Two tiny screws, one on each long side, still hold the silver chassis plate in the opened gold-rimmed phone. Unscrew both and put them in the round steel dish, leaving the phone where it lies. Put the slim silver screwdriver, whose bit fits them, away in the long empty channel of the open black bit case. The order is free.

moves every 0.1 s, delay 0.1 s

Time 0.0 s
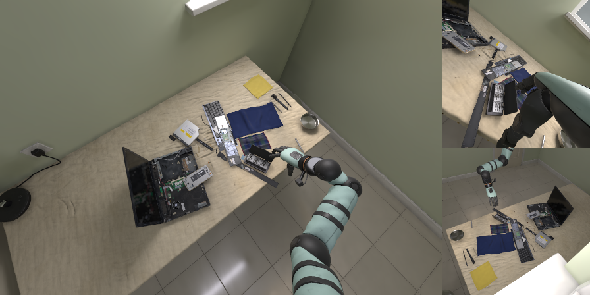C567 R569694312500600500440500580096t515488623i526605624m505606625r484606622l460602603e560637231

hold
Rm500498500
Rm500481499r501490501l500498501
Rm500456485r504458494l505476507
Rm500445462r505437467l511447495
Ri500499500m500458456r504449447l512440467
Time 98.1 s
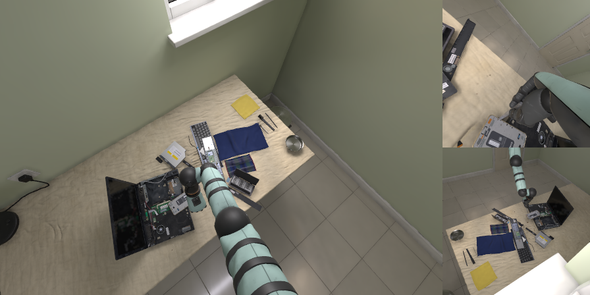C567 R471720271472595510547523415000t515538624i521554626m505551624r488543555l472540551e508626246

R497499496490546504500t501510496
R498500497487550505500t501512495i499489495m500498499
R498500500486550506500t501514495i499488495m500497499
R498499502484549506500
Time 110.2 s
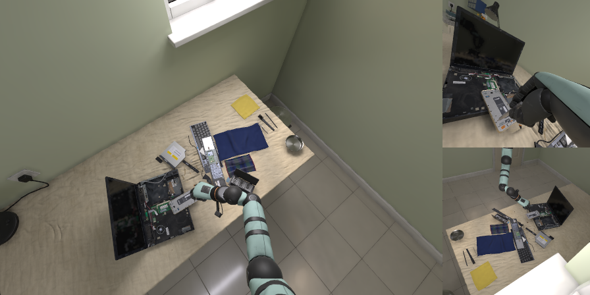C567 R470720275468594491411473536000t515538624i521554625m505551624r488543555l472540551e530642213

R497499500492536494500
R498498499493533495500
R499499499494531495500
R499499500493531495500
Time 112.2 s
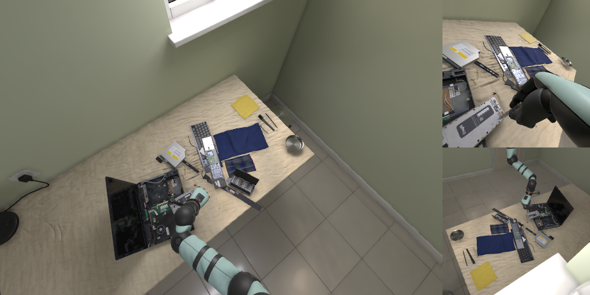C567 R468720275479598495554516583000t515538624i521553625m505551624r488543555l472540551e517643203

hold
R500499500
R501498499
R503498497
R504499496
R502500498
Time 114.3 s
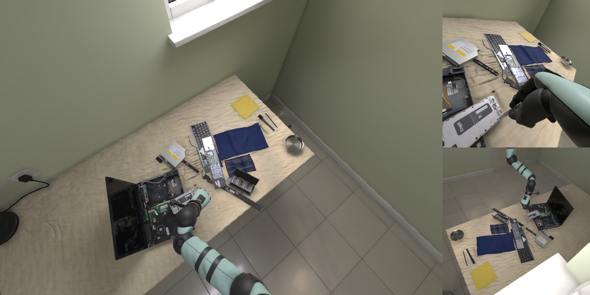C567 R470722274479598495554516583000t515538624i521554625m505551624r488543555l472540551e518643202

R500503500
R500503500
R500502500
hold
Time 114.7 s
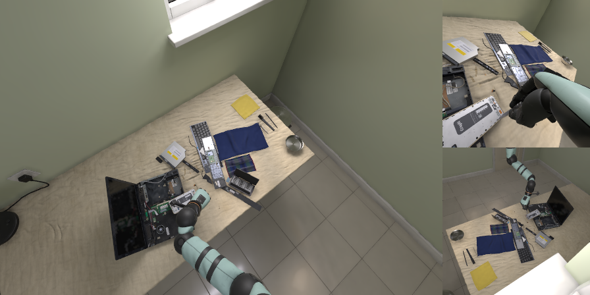C567 R470724274479598495554516583000t515538624i521554625m505551624r488543555l472540551e518643202

hold
hold
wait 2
R500501500
hold
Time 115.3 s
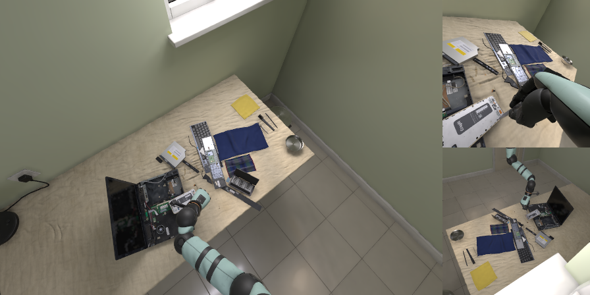C567 R470724274479598495554516583000t515538624i521554625m505551624r488543555l472540551e518643202

R499501500
R499502500
hold
R500503499500499500500t500510497m500498499
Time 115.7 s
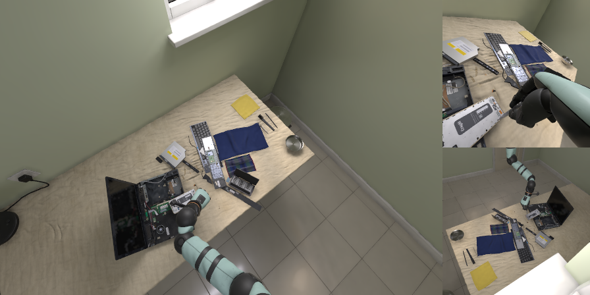C567 R469724274479598496554516583000t515538624i521554625m505551624r488543555l472540551e518643203

R500503499501495501500t501512496i499490496m500497498
R500502499502491501500t501514495
R501503498503486502500t501515494i499489495m500496498
R501503498504483502500
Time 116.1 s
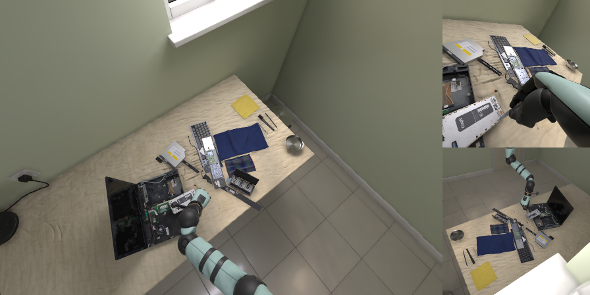C567 R469724274478597496546514588000t515538624i521554625m505551623r488543555l472540551e521643201

R502503498504482502500
R500502498505481503500
R502502498505481503500
R502503498504481503500
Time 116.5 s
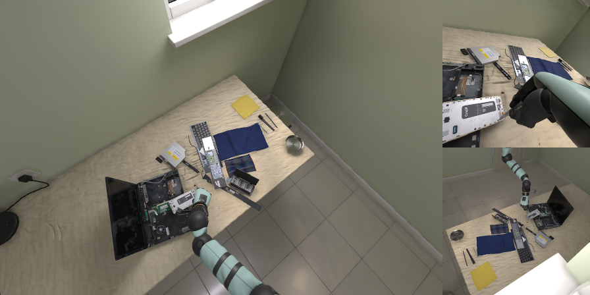C567 R469724274476597496519509598000t515539623i521554625m505551623r488543555l472540551e530644195

R500503499504484503500
R500502498503489502500
R500502498502494501500
hold
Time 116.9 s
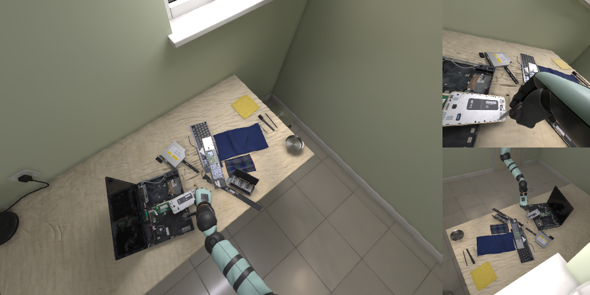C567 R470724274474596496499504600000t515539623i521554625m505551623r488543555l472540551e535644191

R500502499500499500500
hold
hold
hold
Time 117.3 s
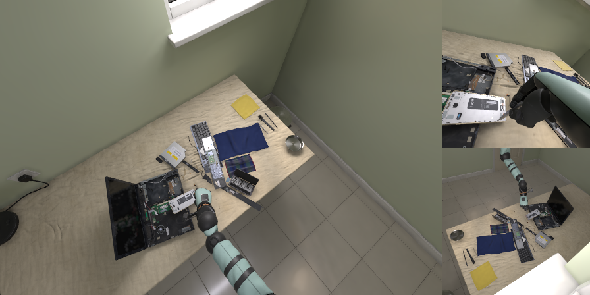C567 R470724274474596496498504600000t515539623i521554625m505551623r488543555l472540551e535644190

R501503499501494501500
R501503499503487502500
R502503498504481502500
R501503497506476503500
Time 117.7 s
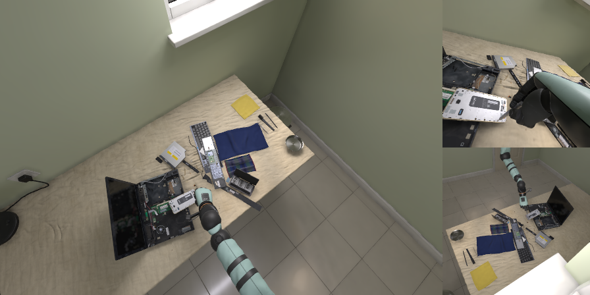C567 R470724274473596496485500599000t515539623i521554625m505551623r488543555l472540551e535644189

R501504497507474504500
R501504497507474504500
R501503498506474504500
R501504498506473503500
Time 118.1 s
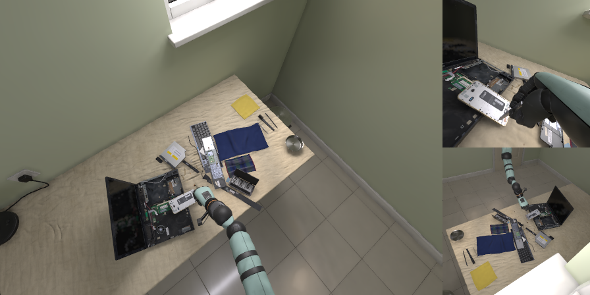C567 R470724274470595495449488585000t515539623i521554625m505551623r488543555l472540551e533644188

R501504498507473503500
R501504497507474504500
R501504498506474504500
R501503498506474503500
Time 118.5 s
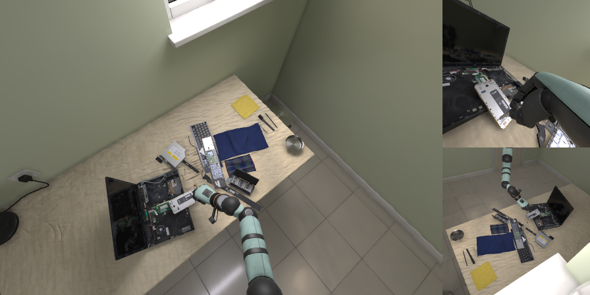C567 R470725274468594493421477557000t515539623i521554625m505551623r488543555l472540551e530644200

R500503497508473502500
R499503496509473501500
R498502496509474500500
R498502494510474500500
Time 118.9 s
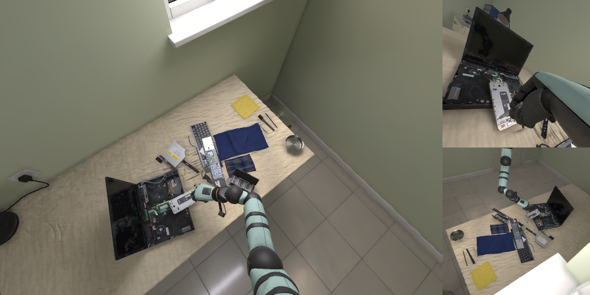C567 R471725274468594493408470524000t515539623i521553625m505551623r488543555l472540551e531641219

R498502494511474499500
R498502494511475498500
R497502493511475498500
R497502493511475498500
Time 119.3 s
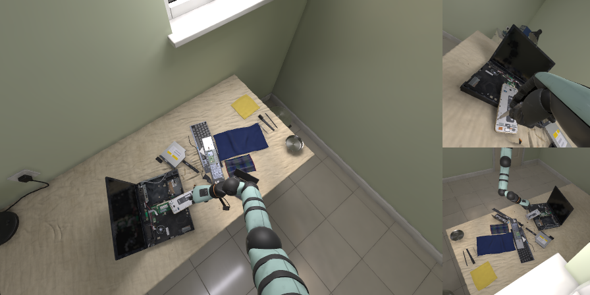C567 R470724272471596498407472478000t515539623i521553625m505551623r488543555l472540551e530636233

R498502494510479497500
R499502495507485498500
R499503496503492499500
R499503499501497499500
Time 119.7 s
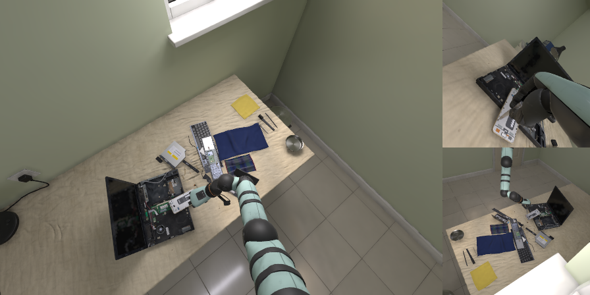C567 R469724270474596503416479450000t515539623i521553625m505551623r488543555l472540551e527634239

hold
hold
hold
R499503497503494499500
R499503496506488498500t501514495i499489496m500497499
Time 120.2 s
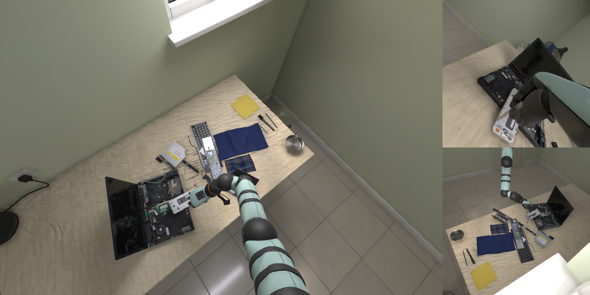C567 R469724270474597504417479449000t515539623i521553625m505550623r488543555l472540551e527633239

R499503495508482498500
R500503495510478498500
R500503496510476498500
R501504496510475498500
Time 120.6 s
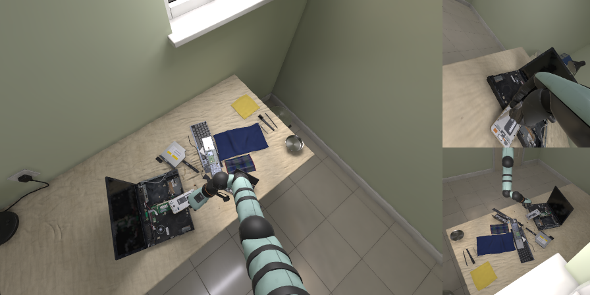C567 R469724269475596509432489428000t515539623i521553625m505551623r488543555l472540551e524632241

R501504498510475497500
R501503497509475497500
R500503499508474496500
R500503500507474496500
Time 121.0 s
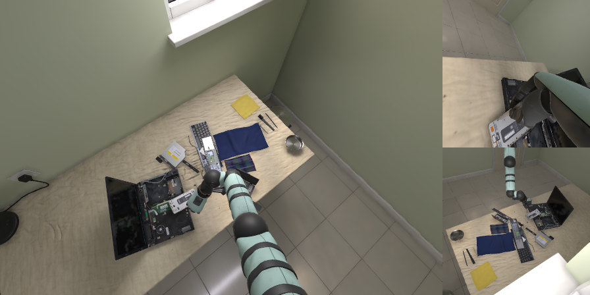C567 R470725268474595513463503407000t515539623i521553625m505551623r488543555l472540551e520631243

R500502501506474496500
R501503501506474496500
R500503502506474497500
R500503502506474498500
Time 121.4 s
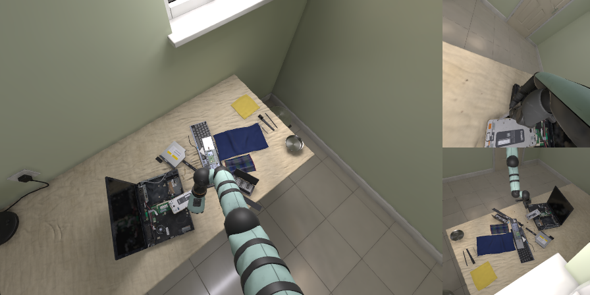C567 R471725268473596513502514401000t515539623i521553625m505550623r488543555l472540551e514628246

R501503502506474498500
R501503501505475498500
R500503502504479498500
R499502502503484498500
